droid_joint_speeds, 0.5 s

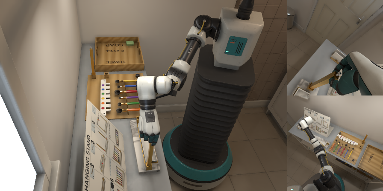R joints 59 15 70 28 -92 -22, 662 -305 221, 3 1 -100, 92 38 4, 1, tips 16 36 123, 16 60 125, 7 45 63, -10 43 56, -21 42 51. Torso joints 345. Base. Camera 1264 -243 1016, -72 -13 -68, -23 97 6

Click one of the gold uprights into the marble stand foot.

[0.03, 0.00, 0.01, 0.00, -0.04, 0.01, 1.00, 0.000, 0.000, 0.000, 0.000, 0.000, 0.000, 0.000, 0.000, 0.000, 0.000, 0.000, 0.000, 0.000, 0.000, 0.000, 0.000, 0.000, 0.000, 0.000]
